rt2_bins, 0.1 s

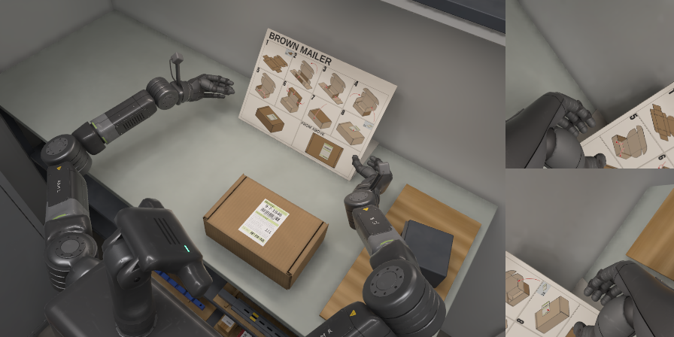R 731 -101 978, 60 76 -25, 68 -64 -35, 38, tips 15 20 124, 21 73 126, 4 73 125, -12 73 121, -27 76 109. L 726 365 979, 61 -75 -25, -67 -66 35, 38, tips 15 -20 125, 21 -73 125, 4 -73 125, -12 -74 122, -28 -76 109. Base. Camera 0 -286 1832, 49 37 -79, 62 -79 1

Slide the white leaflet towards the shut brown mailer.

0 138 130 121 128 128 128 153 128 128 128 128 128 128 128 128 128 128 128 128 128 128 128 137 127 121 128 128 128 155 128 128 128 128 128 128 128 128 128 128 128 128 128 128 128 128 128 128
